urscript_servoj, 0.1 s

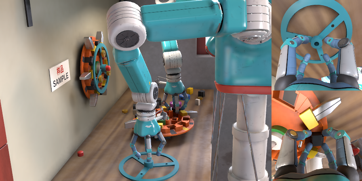R joints 90 35 -123 120 71 -48 -89, 292 -169 78, -5 -6 -100, -96 -28 6, 37, tips 0 -25 122, 26 0 123, 0 26 123, -24 0 123. L joints 87 39 -126 112 -112 40 -65, 336 198 50, -1 -1 -100, -96 -29 1, 50, tips 0 32 123, 32 0 124, 0 -31 123, -31 0 123. Torso joints 579. Base. Camera 98 1233 592, 24 -93 -29, -97 -24 -5
servoj([1.5686, 0.6085, -2.1412, 2.0865, 1.2321, -0.8425, -1.5596]) # right
rq_move(179) # right
set_thumb([0.000, -0.025, 0.122]) # right
set_index([0.026, 0.000, 0.123]) # right
set_middle([0.000, 0.026, 0.123]) # right
set_ring([-0.024, 0.000, 0.123]) # right
servoj([1.5152, 0.6887, -2.2021, 1.9577, -1.9511, 0.6907, -1.1353]) # left
rq_move(154) # left
set_thumb([0.000, 0.032, 0.123]) # left
set_index([0.032, 0.000, 0.124]) # left
set_middle([0.000, -0.031, 0.123]) # left
set_ring([-0.031, 0.000, 0.123]) # left
set_torso([0.579])
set_base([0.000, 0.000, 0.0000])

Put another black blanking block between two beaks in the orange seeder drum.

servoj([1.6087, 0.6440, -2.1280, 2.1278, 1.2705, -0.8530, -1.5615]) # right
rq_move(170) # right
set_thumb([0.000, -0.028, 0.122]) # right
set_index([0.029, 0.000, 0.123]) # right
set_middle([0.000, 0.029, 0.123]) # right
set_ring([-0.029, 0.000, 0.123]) # right
servoj([1.5153, 0.6885, -2.2019, 1.9582, -1.9515, 0.6913, -1.1344]) # left
set_ring([-0.032, 0.000, 0.123]) # left
